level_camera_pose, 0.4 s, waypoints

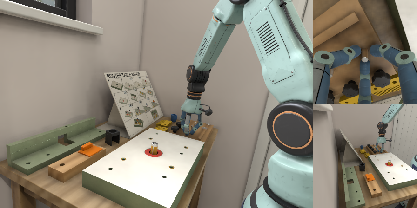R 172 291 770, -1 100 1, -100 -1 -9, 17, tips 0 -16 147, 15 9 147, -15 9 147. Base. Camera 312, 2 23 97, 99 -10 0
R543573443499600501400499491017t500500500i500500500m500500500 B500500500

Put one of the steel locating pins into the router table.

R543573443499600501400499491000t500509500i492495500m507496500
